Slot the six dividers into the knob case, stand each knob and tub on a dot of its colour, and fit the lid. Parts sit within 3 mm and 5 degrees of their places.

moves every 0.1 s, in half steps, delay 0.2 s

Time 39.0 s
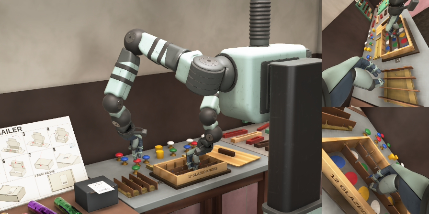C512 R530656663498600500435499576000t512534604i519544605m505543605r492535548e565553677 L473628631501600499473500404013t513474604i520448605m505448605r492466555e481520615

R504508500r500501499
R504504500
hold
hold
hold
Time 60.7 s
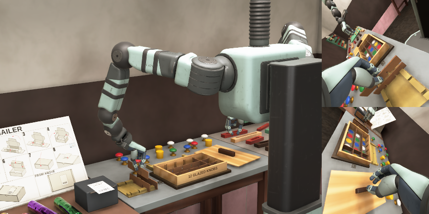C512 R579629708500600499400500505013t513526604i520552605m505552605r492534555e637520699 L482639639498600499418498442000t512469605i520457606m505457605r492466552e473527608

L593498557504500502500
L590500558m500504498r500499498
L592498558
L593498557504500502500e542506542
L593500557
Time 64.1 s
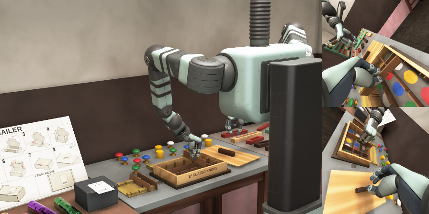C512 R579629708500600499400500505013t513526604i520552605m505552605r492534555e637520699 L531645672502600506420505440000t513469605i521457606m505457606r492465549e497535632

L498504499
hold
hold
hold
hold
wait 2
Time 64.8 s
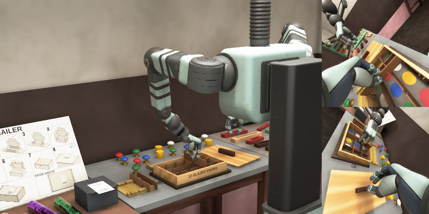C512 R579629708500600499400500505013t513526604i520552605m505552605r492534555e637520699 L531646672505600502420505440000t513469605i521457606m505457606r492465549e496537632

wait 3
L499500497
L499506497
L499510497t502491497i498504498m500504497
L499512497
L499510497
hold
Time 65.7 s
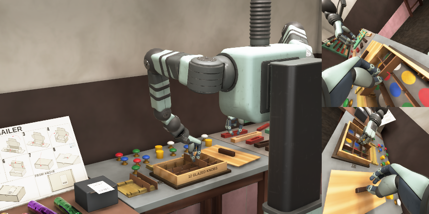C512 R579629708500600499400500505013t513526604i520552605m505552605r492534555e637520699 L531648672505600501420505440000t513468605i520457606m505457605r492465549e496539632

L501500498
hold
hold
hold
hold
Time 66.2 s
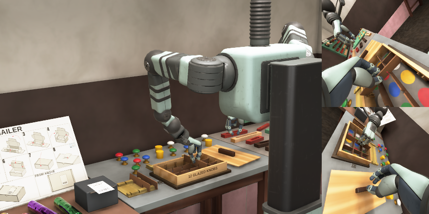C512 R579629708500600499400500505013t513526604i520552605m505552605r492534555e637520699 L531649672505600501420505440000t513468604i520457606m505457605r492465549e497539632

hold
L500516496t502486495i498507498m500507497
L500532496t503478490i497511495m499511494
L499532497t503474487i496514494m499513492
L499522497m498513493r500499499
L499514497
L501508498t504475488m499513492r500499498
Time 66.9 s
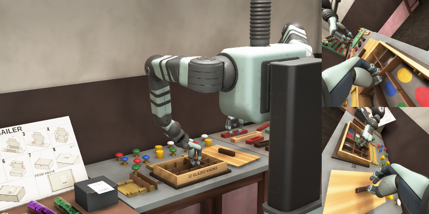C512 R579629708500600499400500505013t513526604i520552605m505552605r492534555e637520699 L531655672505600501420505440000t513467604i519457606m506457605r492465549e497545633

hold
hold
hold
Lt502487495i501508497m500507497
Lt499500500i500499500m499500500
Lt500501500m500499500
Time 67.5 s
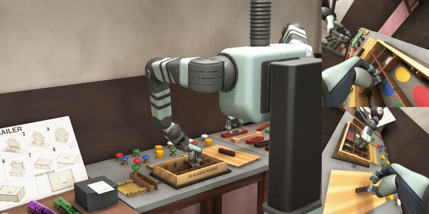C512 R579629708500600499400500505013t513526604i520552605m505552605r492534555e637520699 L531656672505600502420505440000t512467604i517457606m505457605r492464547e497546633

Li499499500
Lt500500499i499499500m500499500
L499500497i499498500m500498500r500500501
Lt500504500i498494500m500494500
Lt501507500i501492500m500492500r500501504
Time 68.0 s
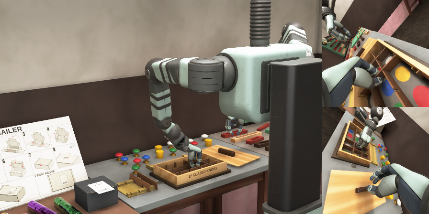C512 R579629708500600499400500505013t513526604i520552605m505552605r492534555e637520699 L531656672505600501420505440002t512470604i516455606m505455605r492464547e497547633

Li502493500r500502505
Lt501502500m500497500r500502506
L499486497t500499501i502499500
L499462497i502500500r500501503
L489440490t500498500r500500502
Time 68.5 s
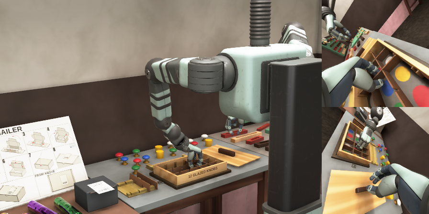C512 R579629708500600499400500505013t513526604i520552605m505552605r492534555e637520699 L531655672505600501420505440015t513475604i518448606m505448605r492466553e497546633

L472430476
L449440463499500502500
L426466450
L413488441499502502500e451486459
L409496440498502504500e451492457
